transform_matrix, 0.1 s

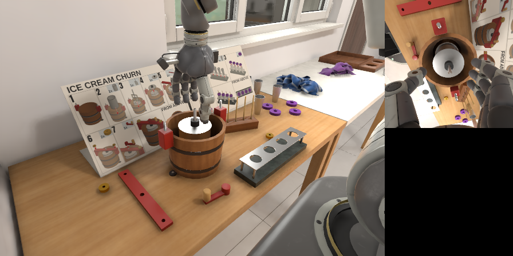R 538 -154 220, 6 -2 -100, 95 -30 6, 101, tips 0 -65 175, 30 60 178, 0 59 179, -30 59 178. Camera 102 248 503, 63 -57 -52, -67 -74 -1
matrix: 0.303 0.951 0.059 0.538 0.953 -0.302 -0.025 -0.154 -0.006 0.064 -0.998 0.220; gripper: 0.101; thumb: 0.000 -0.065 0.175; index: 0.030 0.060 0.178; middle: 0.000 0.059 0.179; ring: -0.030 0.059 0.178

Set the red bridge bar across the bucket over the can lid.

matrix: -0.013 1.000 0.028 0.538 1.000 0.013 -0.002 -0.136 -0.002 0.028 -1.000 0.243; gripper: 0.111; thumb: 0.000 -0.068 0.176; index: 0.030 0.065 0.178; middle: 0.000 0.066 0.178; ring: -0.030 0.065 0.178
